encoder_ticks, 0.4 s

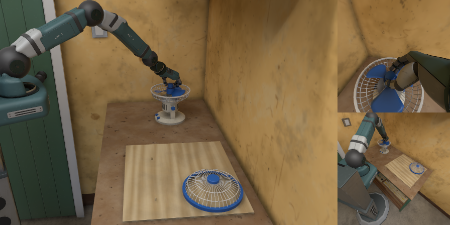R joints -7 59 76 1 54, 793 130 204, 24 52 -82, 83 -54 -10, 29, tips 14 25 124, 24 70 126, 7 69 124. Torso joints 778. Base. Camera -33 -1189 777, 47 77 -43, 85 -52 1
1966,2720,2915,2056,2658,29,14,25,124,24,70,126,7,69,124,778,0,0,2048

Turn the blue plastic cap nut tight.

1951,2729,2860,2098,2180,29,14,26,124,24,70,125,7,69,125,778,0,0,2048
